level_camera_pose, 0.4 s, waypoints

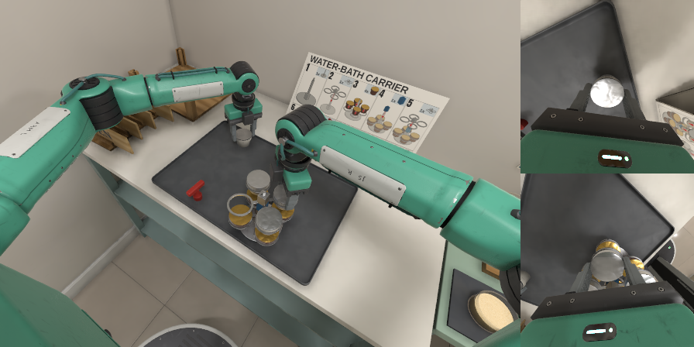R 91 502 346, 1 100 1, 21 0 -98, 58. L -25 582 644, 0 100 0, 90 0 43, 58. Base. Camera 628, 4 77 63, 100 -6 0
R523625337501600501521500402058 L494646411500600500590500543058 B500500500

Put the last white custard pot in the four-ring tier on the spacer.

R523626337501600500519500402071 L494645411501600500591499542053
